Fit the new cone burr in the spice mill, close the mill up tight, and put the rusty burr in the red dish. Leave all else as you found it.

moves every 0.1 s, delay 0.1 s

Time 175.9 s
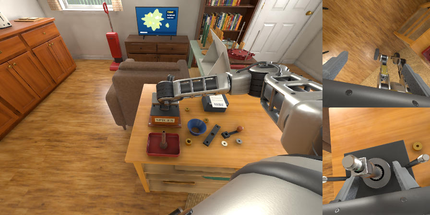C545 R506612363504582557600500493065e574551322 L393535282500600500590500543110e391483210 E473546

R500467500
R500460500
R500457500
R500457500e501479503
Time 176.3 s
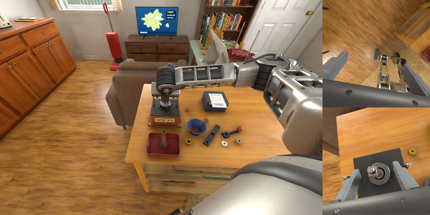C545 R506595363504582557600500493065e576545322 L393535282500600500590500543110e391483210 E473546

R500456500500499500500e503480502
R500456500499496500500e505482500
R510462494495489499540
R527473483491479499540
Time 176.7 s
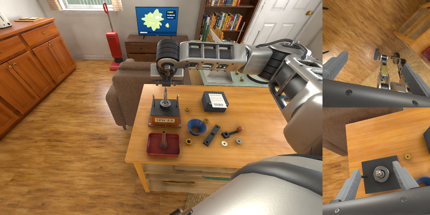C545 R508578362500584555600500501086e580537322 L393536282500600500590500543110e391483210 E473546

R543487474488473498524
R552497469488471497500
R553509468488469495500
R552523468487466493500
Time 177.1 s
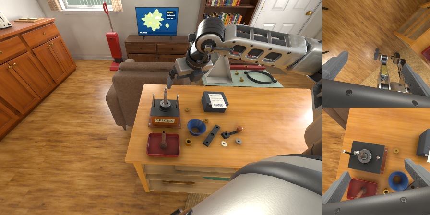C545 R528576349484592536590499543110e604533304 L393536282500600500590500543110e391483210 E473546

R545537472487465491500
R535550479488464489500
R522559487490466488500
R511563493492469489500
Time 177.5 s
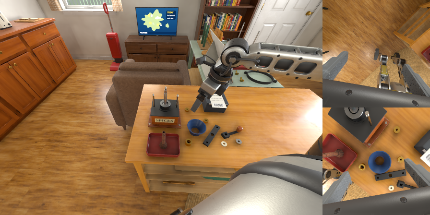C545 R543596339486599510557500582110e611534294 L393536282500600500590500543110e391483210 E473546

R505560496495473490500
R503551498497478491500
R502539499498483493500
R501527500499489495500
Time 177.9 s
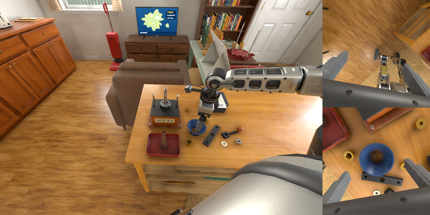C545 R545618338498600501526500597110e604540302 L393536282500600500590500543110e391483210 E473546

R501515500500494497500
R500505500
hold
hold
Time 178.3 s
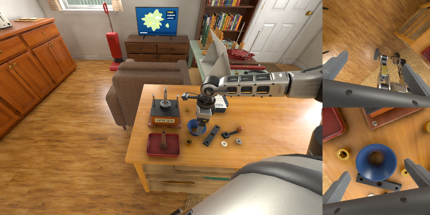C545 R545622338500600500520500598110e603542303 L393536282500600500590500543110e391483210 E473546

R500507501
R500514501e496500505
R500515500e496503504
R499511500e498503502
